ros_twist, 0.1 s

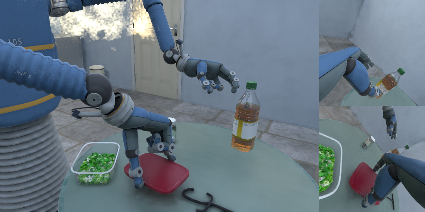R 825 -10 789, 34 -3 -94, 11 99 1, 93, tips 26 -6 199, 26 154 201, 11 72 101, -19 69 90. L 855 482 923, 69 -56 -45, -63 -78 0, 99, tips 27 -12 198, 42 -137 200, 11 -138 200, -19 -64 106. Camera 1162 -536 1233, -49 79 -36, 85 53 1

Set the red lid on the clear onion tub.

right_twist: {linear: {x: -0.030, y: 0.073, z: 0.080}, angular: {x: -0.02, y: -0.02, z: -0.42}}
right_gripper: {position: 0.078}
right_thumb: {thumb_x: 0.000, thumb_y: 0.000, thumb_z: 0.000}
right_index: {index_x: 0.000, index_y: 0.000, index_z: 0.000}
right_middle: {middle_x: 0.000, middle_y: 0.000, middle_z: 0.000}
right_ring: {ring_x: 0.000, ring_y: 0.000, ring_z: 0.000}
left_twist: {linear: {x: 0.001, y: -0.001, z: 0.000}, angular: {x: 0.00, y: 0.00, z: 0.00}}
left_gripper: {position: 0.099}
left_thumb: {thumb_x: 0.000, thumb_y: 0.000, thumb_z: 0.000}
left_index: {index_x: 0.000, index_y: 0.000, index_z: 0.000}
left_middle: {middle_x: 0.000, middle_y: 0.000, middle_z: 0.000}
left_ring: {ring_x: 0.000, ring_y: 0.000, ring_z: 0.000}
